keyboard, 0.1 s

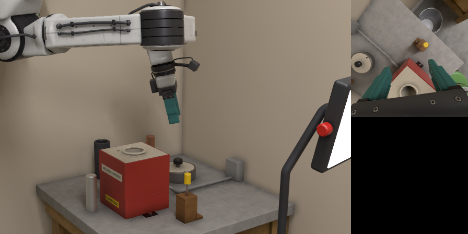R 2 422 1613, 23 97 -2, -3 -1 -100, 76. Base. Camera 713, 0 26 97, 100 -1 0

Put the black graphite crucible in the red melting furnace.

> a7 f4 w13 q4 l1
